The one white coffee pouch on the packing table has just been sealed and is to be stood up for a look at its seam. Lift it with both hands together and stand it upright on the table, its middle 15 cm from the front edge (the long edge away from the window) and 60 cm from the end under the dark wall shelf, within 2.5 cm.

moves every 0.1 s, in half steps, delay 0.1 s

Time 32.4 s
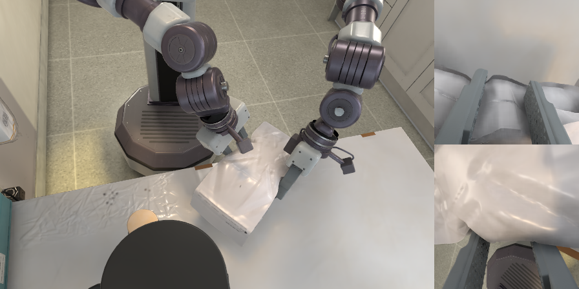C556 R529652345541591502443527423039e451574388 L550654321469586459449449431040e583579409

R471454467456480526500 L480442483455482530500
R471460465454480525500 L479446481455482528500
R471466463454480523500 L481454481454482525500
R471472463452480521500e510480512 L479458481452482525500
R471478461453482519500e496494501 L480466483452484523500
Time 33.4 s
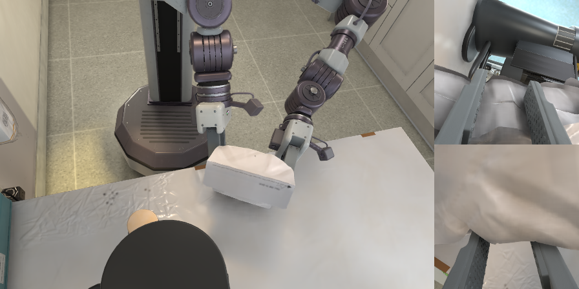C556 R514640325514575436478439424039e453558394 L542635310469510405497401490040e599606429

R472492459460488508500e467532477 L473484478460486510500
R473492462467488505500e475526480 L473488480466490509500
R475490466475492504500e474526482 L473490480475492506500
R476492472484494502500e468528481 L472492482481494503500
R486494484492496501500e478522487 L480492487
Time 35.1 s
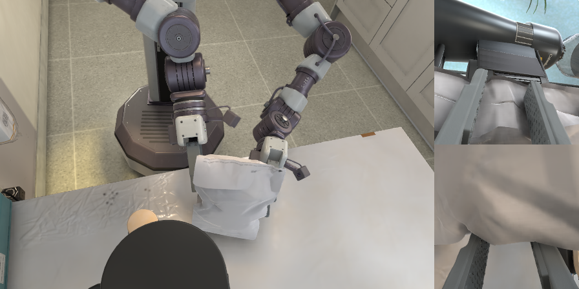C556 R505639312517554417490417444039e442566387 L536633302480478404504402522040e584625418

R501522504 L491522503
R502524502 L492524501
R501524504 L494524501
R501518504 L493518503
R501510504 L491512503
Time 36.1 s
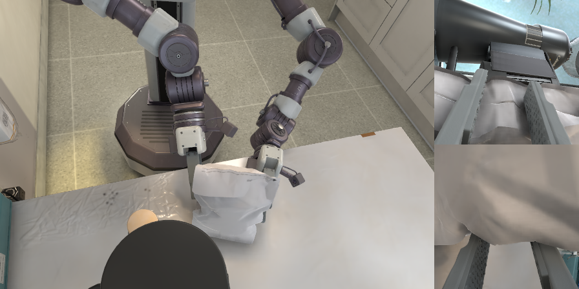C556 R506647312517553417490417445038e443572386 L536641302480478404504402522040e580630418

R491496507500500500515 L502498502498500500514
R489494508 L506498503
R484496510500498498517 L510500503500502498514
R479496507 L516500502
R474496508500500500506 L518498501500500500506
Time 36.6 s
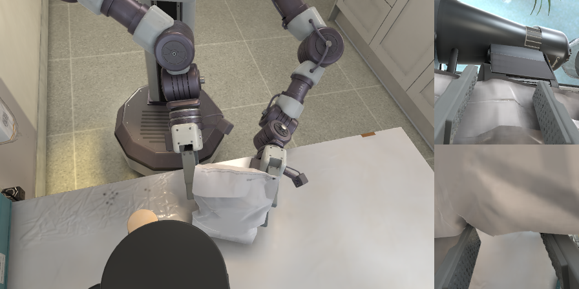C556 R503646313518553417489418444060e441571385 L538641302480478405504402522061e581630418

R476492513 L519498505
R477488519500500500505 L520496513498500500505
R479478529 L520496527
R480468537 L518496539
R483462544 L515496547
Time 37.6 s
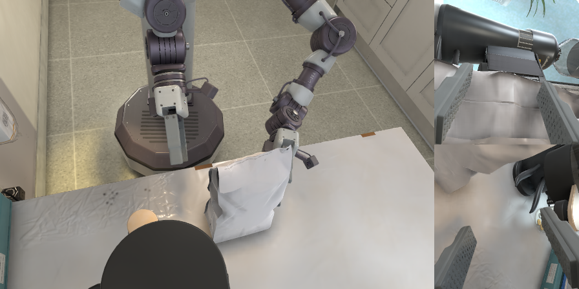C556 R495636327518553417490417444070e433560387 L546641316480478405504403522070e591628428

hold
hold
hold
R497498504
R499498506
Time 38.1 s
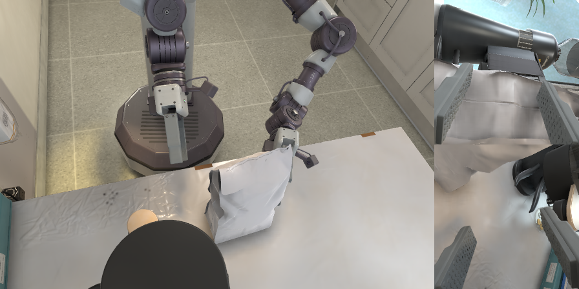C556 R495635327518553417490418444070e433559387 L546642316480478405504403522070e591628428

hold
hold
hold
hold
hold
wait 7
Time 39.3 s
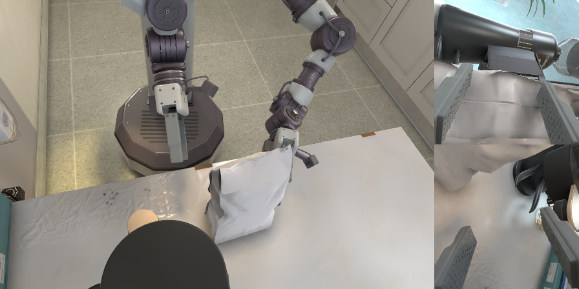C556 R495635327518553417490418444070e433559387 L546642316480478405504403522070e591628428

hold
hold
hold
hold
hold
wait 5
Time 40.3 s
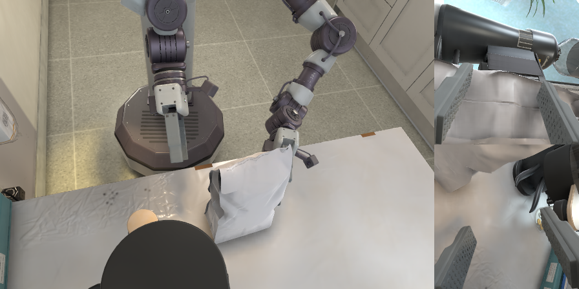C556 R495635327518553417490418444070e433559387 L546642316480478405504403522070e591628428

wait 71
R498498500 L498496502500498502500
R503504490500494500500 L498496502500494500497
R511512477500488500494 L498496500500488500494
R522520463500480500500 L500494498500480500500
R532526450500474500490 L501494496498474502496
R537528441500470498500e478540485 L501496496498470502500
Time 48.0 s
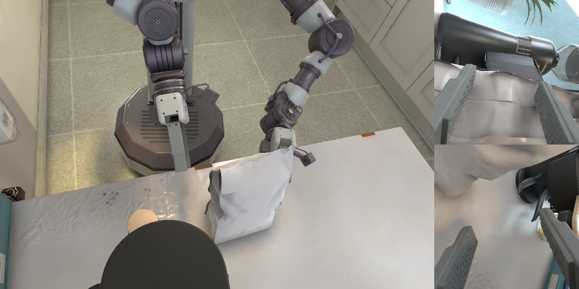C556 R498638322524554419494418443064e430562386 L546641315488478403502402522063e589629427

R541528441498468498497e490542486 L503498496500468500497
R542522452498470500500e496548487 L502496498500472500500
R538518465498476500500e500554488 L500498500500478500500
R531508480498484498500e507542491 L498496502500486500500
R526504492 L494496501498492500500
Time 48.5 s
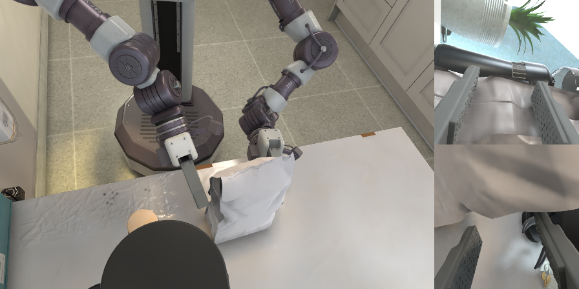C556 R509645308543554427509418444056e428573382 L547641314512478403497402522056e580636422

R522498499500496498500 L488496500
R516500504500498500487 L486496500500498500487
R510500503 L486496498500500500500
R508500503 L486496496
hold
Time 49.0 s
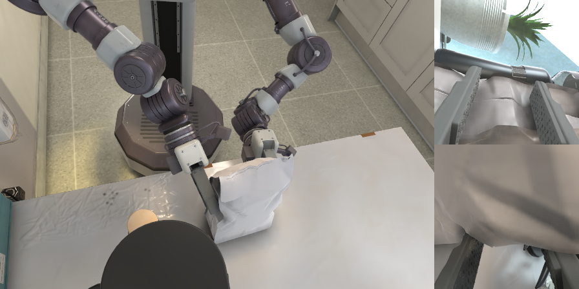C556 R514646307546553429510417445049e431576382 L545641313516478404496402522050e576638420

R504496503500500498497
hold
R502496502
hold
hold
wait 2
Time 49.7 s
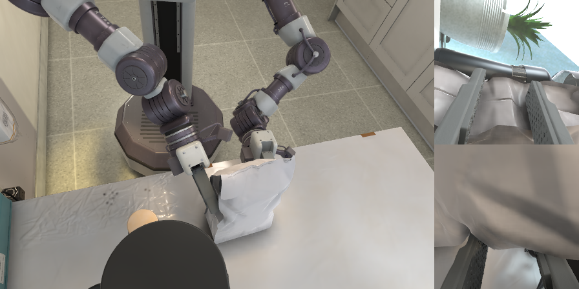C556 R514647306546554429510418444041e431577382 L545641313516478404496403522044e576638420

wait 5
R501494504 L496494501
R501490504 L496490501
R502482502 L495482503
R500476502 L493476503
R495472503498504500500 L490472499500506500500
R491470507498510500500 L485474494500512500500
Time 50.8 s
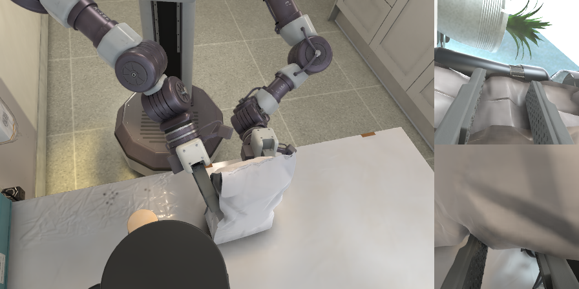C556 R514644306545554429510418444041e431575382 L545638313516478404496402522043e577637420

R478476509500520498500 L474480484498522500500
R466486511500532498500 L463488476498534500500
R462500512498540498500 L456500471500540500500e515466492
R464508513498538500500 L457510473500540500500
R474516510500528500500 L466518481500530500500
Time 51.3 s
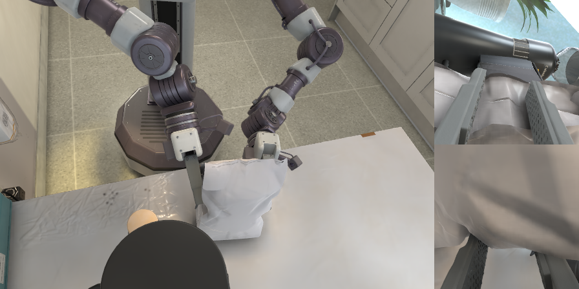C556 R506642308527553420496417444041e434572383 L537636306491477403501403523043e581631419

R485520508500518500500 L479524491500518500500
R493516505 L486520500
R499510504 L491512503
hold
hold
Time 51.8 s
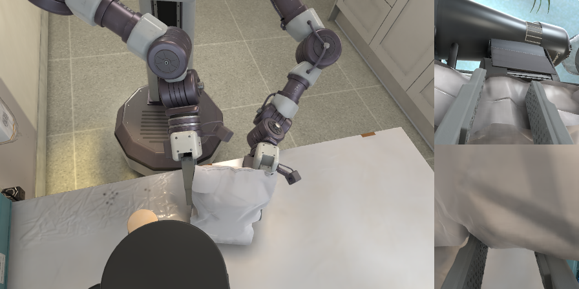C556 R503647309517554417490418444041e438576383 L534641304480477405504403522043e580631418

R500498502
L495500503
hold
R501496504498500498519 L495500505500500500517
L497500508
R501494506 L497500508
R499494506 L499500506
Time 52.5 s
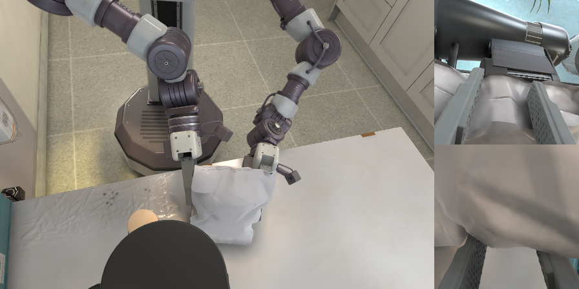C556 R503647309517553417489417445047e438577383 L534641304481477405504403522050e580631418

R495496505 L501500504
R491498503 L504498503
R489498504 L508498501
R485498506 L514498500
R481496505 L518498501
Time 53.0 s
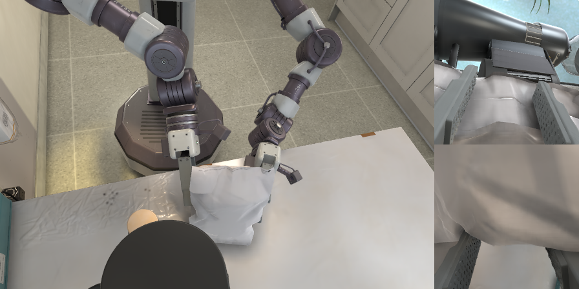C556 R502647310518553417489417445060e437576383 L535641304480477405504403522060e581631419

R477496505 L520498499
R475498506 L521496497500500500500
R475498506 L521496497
R479498505 L518494499
R485498504 L514494500
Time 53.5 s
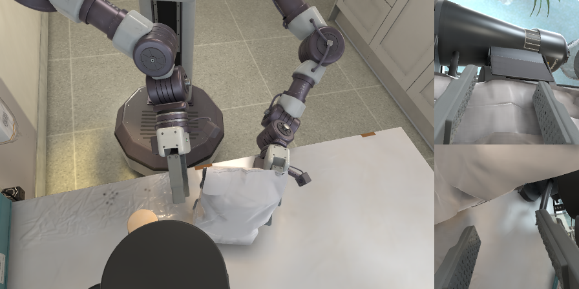C556 R497647311518553417489417445060e431575383 L540642303480478405504403522060e582630420

R489498504 L510496501
hold
hold
hold
hold
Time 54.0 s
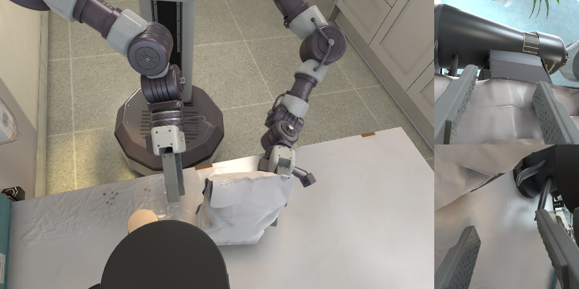C556 R495647311518553417489417445060e429574382 L543642303480478405504403522060e583630420

hold
hold
hold
hold
hold
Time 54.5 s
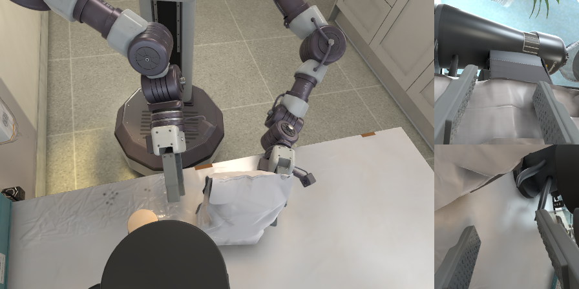C556 R495647311518553417489417445060e430574382 L543642303480478405504403522060e583630420

hold
hold
hold
hold
hold
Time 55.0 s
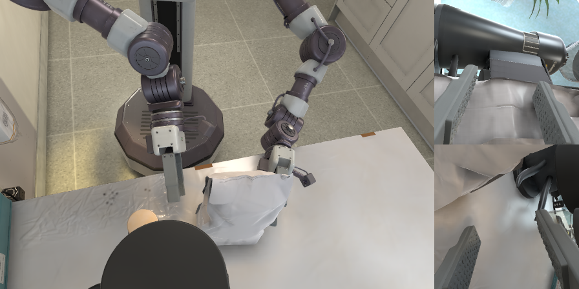C556 R495647311518553417489417445060e430574382 L542642303480478405504403522060e583630420

hold
hold
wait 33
R500498500
R507498493500496500500 L495496503502498500500
R519498483500492500497 L491496503504494499497
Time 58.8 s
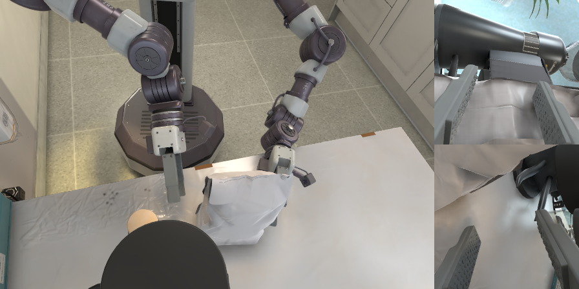C556 R495647311518553417490417445060e430574382 L542642303480478404504402522060e583630420

R532498473500490500500 L487496504506488499500
R543498470500488500500 L485496506508486499500
R542498478500486500500 L483498506508486499500
R536496487500488500486 L485498506506488499492
R525498494500492500500 L487498504504492501500
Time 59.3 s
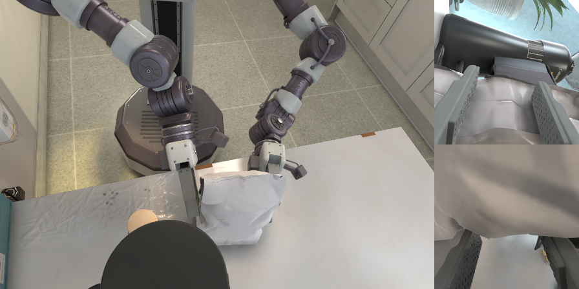C556 R505647304526553420496417444055e434576383 L539642304491484402501401516055e583630420

R519498497500494500500 L491498503502496500500
L494498501502498500497
R504496503498498498500 L494496501
R501494504 L493492503
R501490504 L493488503e499492492
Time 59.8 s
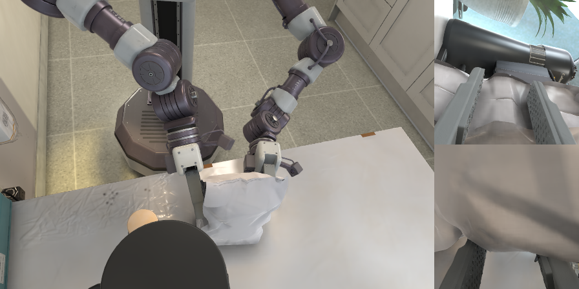C556 R508647303529553420498417444043e436577383 L539642304494487401501401513046e582630419

R502480502 L493480503
R501472504 L493472503498504500500
R499466508500506498500 L492466501498508500500
R496468514500512498500 L490466500498512500500
R496474524500522498500 L486474500500524500500
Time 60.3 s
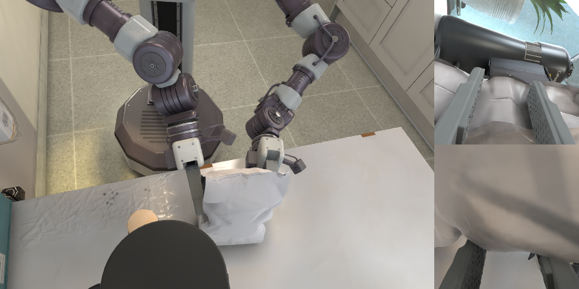C556 R508642304527554420496418443043e436575383 L539637304492486401500401514046e584627419

R493482533498532500500 L482482499500534500500
R496490538498536500500 L484492500500538500500
R496498538498538500500 L482500501500540502500
R495506536498538498500 L478508501500538502500
R495514534500534498500 L478516501500532500500
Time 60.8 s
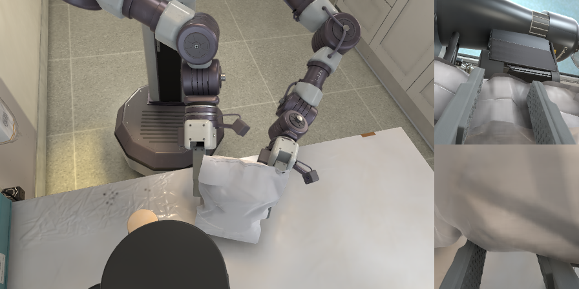C556 R506641311503553416481417447043e449575387 L536635303463486408505401513046e588621421

R496522526500524500500 L481522503500524500500
R497524518498514500500 L485524504500516500500
R497518510498508500500 L489520504498510500500
R497512506 L491512503
R499504504
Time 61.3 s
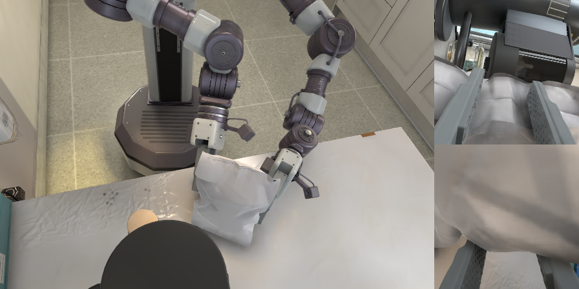C556 R506647316490554416473418451043e460582390 L533641302450486415507401512046e586623419

L493500505500500500500
hold
hold
L495498503
hold
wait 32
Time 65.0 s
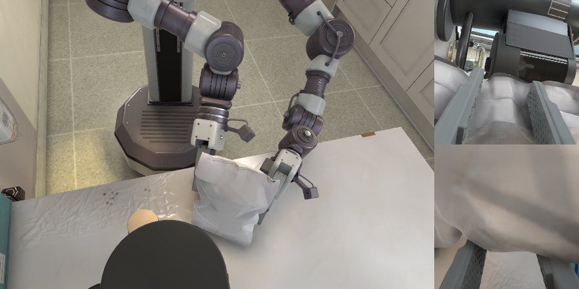C556 R506647316489553416472417451043e461583391 L533642302450486415507401512046e585624419

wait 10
R497496504498500498515 L495498505500502500512
R495496507498500498523
R488494510 L495498505
R482494513500500500531 L495498505500500500500
R473494518
R468494522500500500528
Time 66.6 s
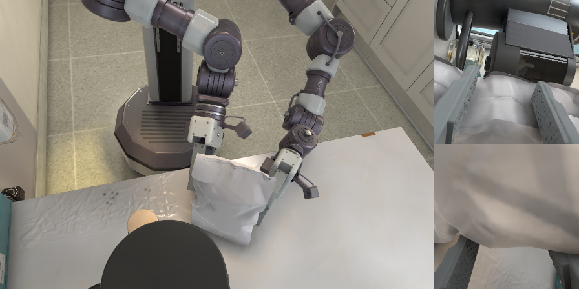C556 R504647317490553416472417451066e459582390 L533642303449486415507401512058e586624419

R466492521505500495500e467478489
R469488520510498489520e463458490
R476482515517498482500e453444493
R482478511524498475500e437448490
R491474507531498470500e425466487
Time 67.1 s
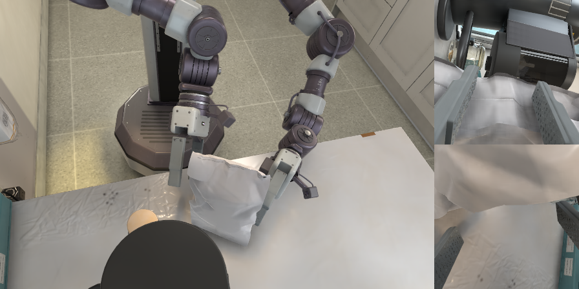C556 R497645322495559419467423446104e449573387 L533642303449486415507401512058e586624419

R498472502531498468500
R502472498531498466500
R505470497531496466500
R507470495531496466500
R507472495531496466500
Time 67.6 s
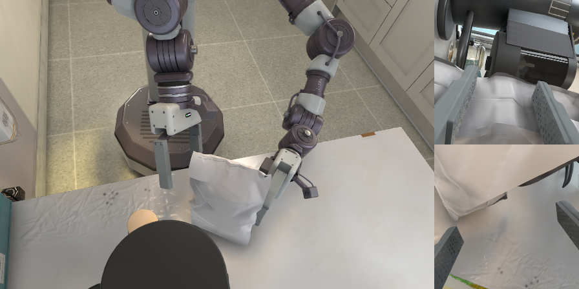C556 R497638322516578439450453427104e430567384 L533642303449486415507401512058e586624419

R507474497529498466500
R507476497527498470500
R504480499519498479500
R502486500512498486500
R500492502505500493500
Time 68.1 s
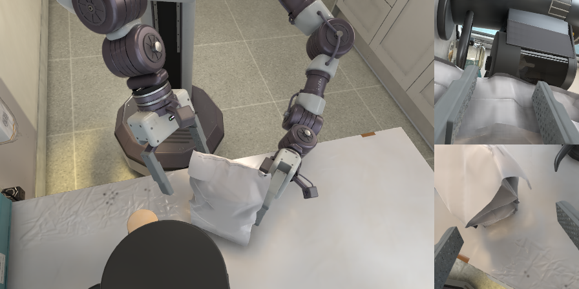C556 R499631320539583460444487418104e420570383 L533642303449486415507401512058e586624419

R498496502503500496500
hold
hold
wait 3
L496496499
hold
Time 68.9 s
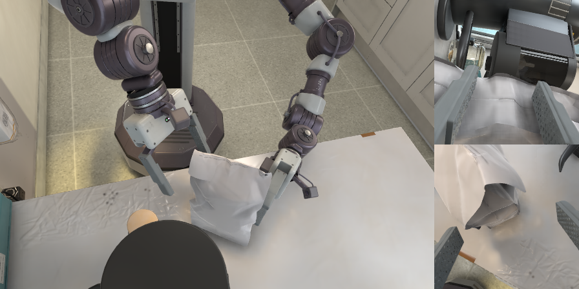C556 R499631320542582462443492418104e419570383 L533642303449486415507401512058e586624419

L498496502
hold
hold
hold
hold
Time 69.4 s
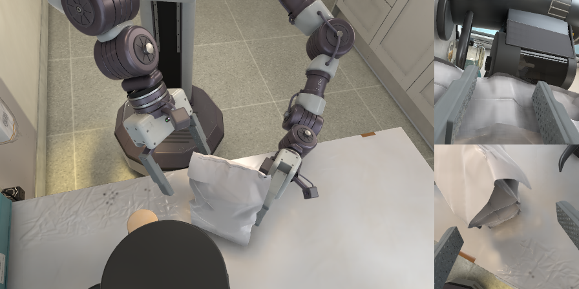C556 R499631320542583462443491418104e419570383 L533642303449486415507401512058e586624419

hold
hold
hold
hold
R506500503500498500500 L500498500
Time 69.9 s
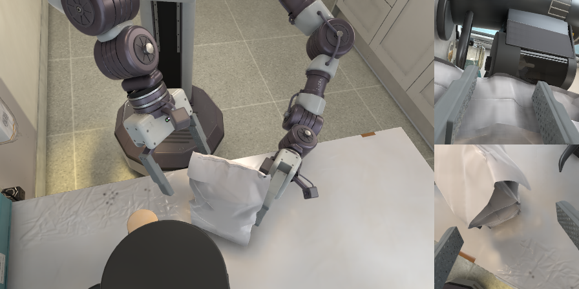C556 R499631320542583462443491418104e419570383 L533642303449486415507401512058e586624419

R514502504500496498500 L502498498
R526504500499492494500 L506498499
R535504495499488492500 L509498497e493496493
R540506490501486492500 L509496497
R542506490501486492497 L506496499
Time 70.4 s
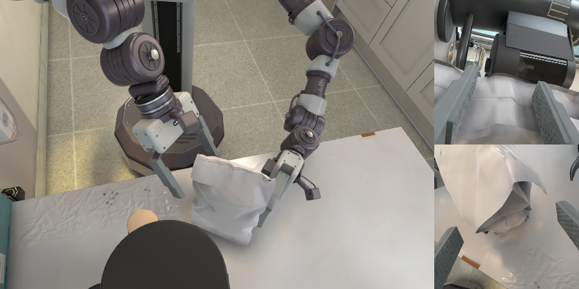C556 R505632319547581465448493415104e422572383 L535642302449486415507401512058e585624418

R536506491499490492500 L504498501
R523504493499494494460
R515508494500496498460
R509512495500498500460
R506508501500500500460
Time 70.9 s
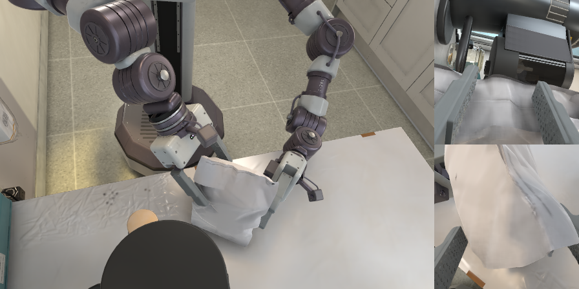C556 R513634316554579470455496411088e431575382 L536642301449486415507401512058e585623418

R500502502500500500465
hold
hold
hold
hold
